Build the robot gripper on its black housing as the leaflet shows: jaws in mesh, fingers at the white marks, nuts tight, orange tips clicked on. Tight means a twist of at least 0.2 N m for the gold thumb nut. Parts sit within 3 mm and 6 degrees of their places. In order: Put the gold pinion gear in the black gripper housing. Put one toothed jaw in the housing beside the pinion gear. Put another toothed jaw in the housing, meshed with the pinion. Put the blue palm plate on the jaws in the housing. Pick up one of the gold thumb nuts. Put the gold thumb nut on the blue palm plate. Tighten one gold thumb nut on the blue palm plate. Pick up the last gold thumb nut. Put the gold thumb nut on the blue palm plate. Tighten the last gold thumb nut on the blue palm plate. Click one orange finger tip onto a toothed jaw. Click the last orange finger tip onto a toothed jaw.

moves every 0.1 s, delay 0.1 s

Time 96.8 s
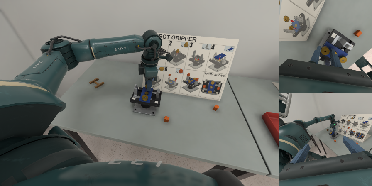C545 R596530243427519566568505573110e608580171 L510597358500600500510500400031e438547340 E533545

L500500500500443500500
L500500500501443500500
L500501500500443500500
L500500499500443500500
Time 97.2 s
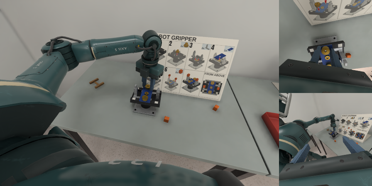C545 R596531243427519566568505573110e608581171 L510597358500600500586500449031e438547340 E533545

L500500500500443500500
L500500500500443500500
L500500500500443500500e499499500
L500500500500443500500
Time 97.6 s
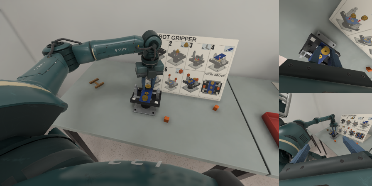C545 R596531243427519566568505573110e608581171 L510597358500600499598500520031e438549340 E533545

L500500500500443500500
L500500500500443500500
L500500500500447500469
L500500500500471500500
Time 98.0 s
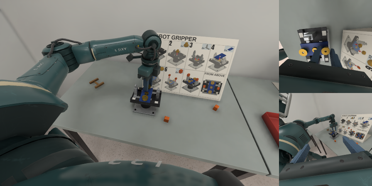C545 R596530243427519566568505573110e608580171 L510597358501600499551501586031e438549340 E533545

L500500500500498500500
L500500499500527500500
L500500499500547500500
L500500499500556501500
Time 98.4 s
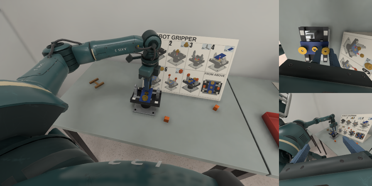C545 R596530243427519566568505573110e608580171 L510597358501600499551500586024e438549340 E533545

L500500500500557501500
L500500500499557500500
L500500500499557500500
L500500500500557500500e501494501
